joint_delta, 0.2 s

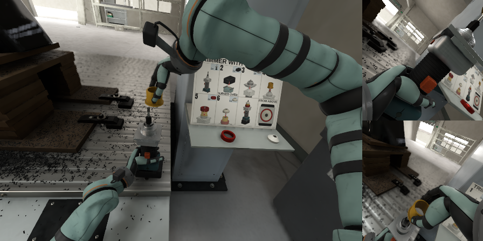R joints 123 74 -69 111 113 -91 114, 558 -121 321, 6 36 -93, 98 -17 0, 32, tips 12 17 104, 18 61 105, 3 62 105. L joints 46 10 -33 96 40 -25 88, 561 -138 98, 0 -100 0, -100 0 1, 21, tips 11 -11 107, 21 -48 99, 4 -42 99. Torso joints 119. Base. Head -24 20. Camera 243 -39 484, 71 -38 -59, -39 -91 12

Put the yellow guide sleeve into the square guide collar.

R504477496493492500513485t502525492i499482495m501490497 L500503498501500505497485t500482499i497512495m500509494 B500500500
